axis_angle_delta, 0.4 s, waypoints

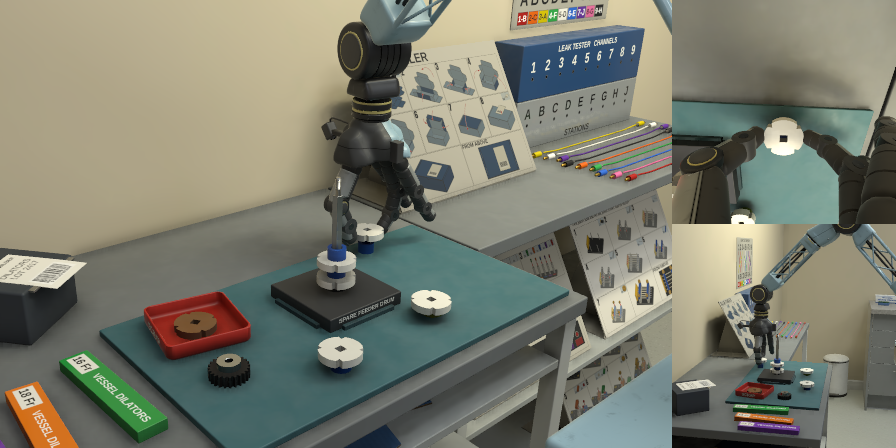R 735 -109 54, 0 0 -100, 1 -100 0, 48, tips 0 -37 176, 30 118 163, 0 34 178, -30 112 168. Camera -60 639 505, 70 -60 -38, -65 -76 2

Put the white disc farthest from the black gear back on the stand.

position: -1.3 1.9 8.5; gripper: 3.3; thumb: 0.0 1.6 -0.4; index: 0.0 -1.3 0.9; middle: 0.0 -2.4 -0.7; ring: 0.0 -0.4 0.2
